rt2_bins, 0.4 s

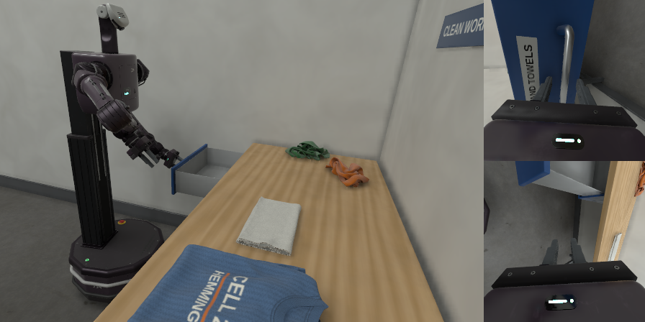R 294 -129 840, 71 -1 -70, 70 0 71, 24. L 328 240 675, 89 -15 -43, -43 7 -90, 48. Base. Camera 826 -1370 1372, -9 93 -36, 99 12 7

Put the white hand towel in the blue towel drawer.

0 128 128 128 128 128 128 199 107 133 138 128 128 126 144 128 128 128
